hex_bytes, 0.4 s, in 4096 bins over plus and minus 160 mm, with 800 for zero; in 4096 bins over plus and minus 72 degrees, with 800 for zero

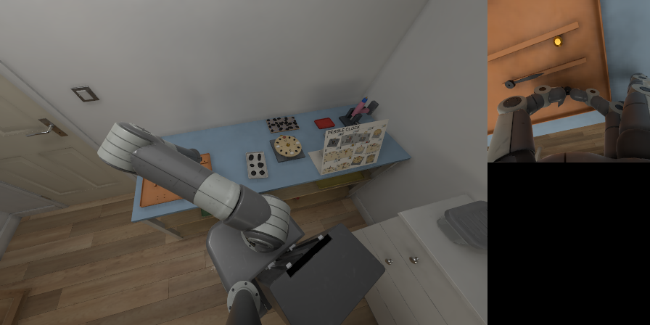R -261 918 450, 0 100 0, 99 0 -13, 6, tips 0 -18 158, 30 113 167, 0 12 160, -30 107 170. Base. Head -34 57. Camera 940, 0 83 55, 100 0 0

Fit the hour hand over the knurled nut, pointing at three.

80380671F800800800FFF8008008008008197E88008008008007EE809800800800800800
